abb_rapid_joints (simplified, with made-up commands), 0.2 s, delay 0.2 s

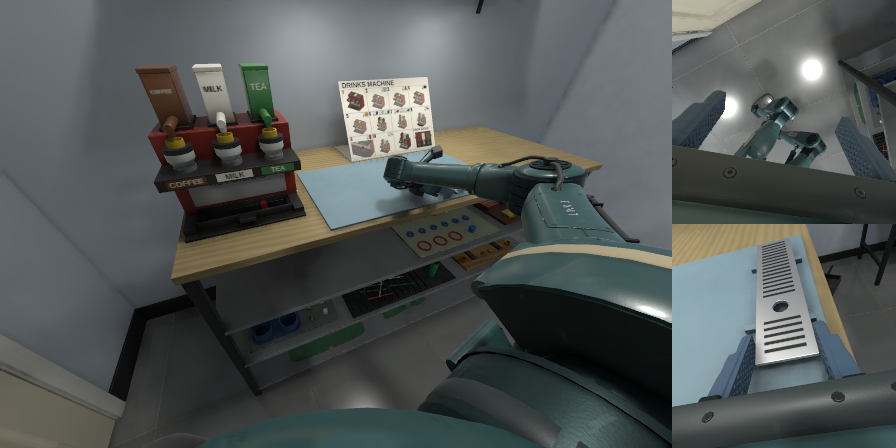R joints 82 68 -97 75 -150 99 110, 443 -678 25, -15 -89 -43, -99 17 0, 57. L joints 147 79 -116 109 -69 114 -108, 340 400 193, 0 -1 -100, 64 -76 1, 110. Torso joints 233. Base. Head -34 38. Camera 101 -48 373, 65 -44 -62, -56 -83 0
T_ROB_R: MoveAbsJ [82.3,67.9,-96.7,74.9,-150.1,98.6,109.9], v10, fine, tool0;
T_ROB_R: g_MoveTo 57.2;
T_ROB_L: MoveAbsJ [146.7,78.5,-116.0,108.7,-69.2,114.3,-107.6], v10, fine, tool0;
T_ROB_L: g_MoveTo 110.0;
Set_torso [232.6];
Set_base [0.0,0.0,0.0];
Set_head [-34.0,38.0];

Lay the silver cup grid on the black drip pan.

T_ROB_R: MoveAbsJ [85.5,68.9,-95.4,76.1,-150.6,101.0,105.8], v150, fine, tool0;
T_ROB_R: g_MoveTo 47.6;
Set_base [0.0,-0.1,0.0];
Set_head [-33.9,37.9];
